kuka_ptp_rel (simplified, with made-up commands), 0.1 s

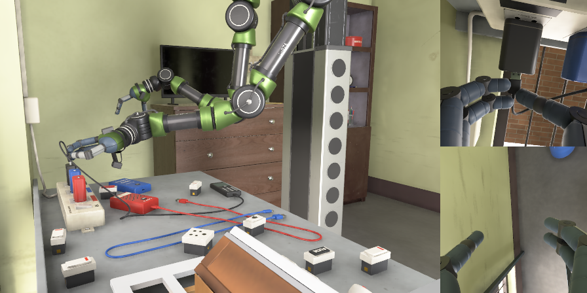R joints 39 -2 123 32 -60 133, 503 -489 900, 43 -27 -86, -90 -9 -42, 82, tips 0 -50 146, 12 49 147, -12 49 147. L joints -26 25 59 -78 -70 -4, 766 76 835, 97 6 -25, -8 99 -7, 4, tips 0 11 128, 12 -12 131, -12 -7 130. Torso joints 557. Base. Camera 782 1071 1003, -42 -90 -16, -91 42 0

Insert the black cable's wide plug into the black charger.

R: GRIP(82.2)
L: PTP_REL {A1 -0.21, A2 0.30, A3 -2.11, A4 -2.94, A5 -0.26, A6 3.35}
L: GRIP(0.0)
